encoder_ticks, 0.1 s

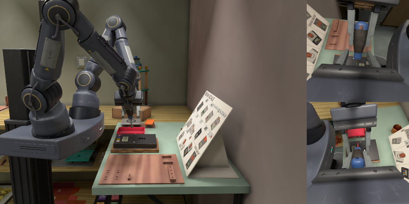R joints 5 28 23 122 25 35 -105, 338 12 193, -13 69 -72, 98 19 0, 31. L joints 2 21 7 137 62 24 -134, 333 41 165, 14 -69 -71, -98 -20 0, 56. Torso joints 568. Base. Camera 616 -1023 443, -16 97 -19, 99 17 1
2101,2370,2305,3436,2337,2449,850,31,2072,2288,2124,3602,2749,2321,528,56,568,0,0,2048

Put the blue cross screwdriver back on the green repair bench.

2102,2370,2306,3435,2337,2449,850,0,2072,2288,2123,3602,2748,2321,529,18,568,0,0,2048
